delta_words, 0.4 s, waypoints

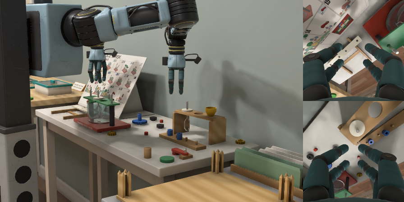R 92 258 1651, -1 100 1, -8 1 -100, 17, tips 18 -17 132, 19 17 131, -19 17 131, -19 -16 131. L -239 259 1966, 0 100 0, -19 0 -98, 41, tips 18 29 131, 19 -28 131, -19 -29 131, -19 29 131. Base. Camera 430, 0 18 98, 100 0 0

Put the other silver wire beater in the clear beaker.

R right 26 down 16 near 11 cw 3 tipright 1 close 1t500500500i500500500m500500500r500500500 L right 0 open 1t500500500i500500500m500500500r500500500 B500500500
